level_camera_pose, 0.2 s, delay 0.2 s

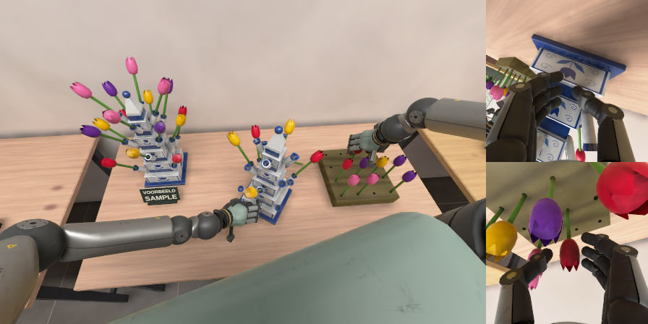R 457 652 507, 10 92 39, -96 -1 26, 44, tips 0 -31 145, 23 30 147, 0 30 147, -23 30 147. L 35 747 312, 60 62 51, -78 33 53, 14, tips 0 16 145, 23 -15 146, 0 -15 147, -23 -15 147. Base. Head -19 55. Camera 828, 0 82 57, 100 0 0
R614663377510592539404499526044t500500500i500500500m500500500r500500500 L509687328560562551422533553014t500500500i500500500m500500500r500500500 B500500500 E500500

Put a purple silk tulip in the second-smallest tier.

Rt500501500i500501500r500499500 Lm500499500
